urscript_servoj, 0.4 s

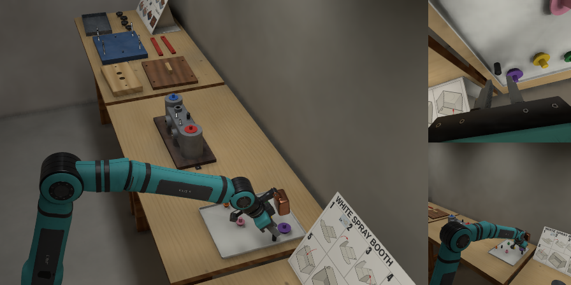R joints 15 11 99 0 35 0, 855 -209 877, 55 -15 -83, 26 97 0, 30. Camera 108 -1276 2167, 35 73 -58, 90 -44 0
servoj([0.2569, 0.2002, 1.7258, -0.0043, 0.6119, 0.0040])
rq_move(186)

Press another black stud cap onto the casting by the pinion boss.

servoj([0.2564, 0.2109, 1.7581, -0.0049, 0.5691, 0.0048])
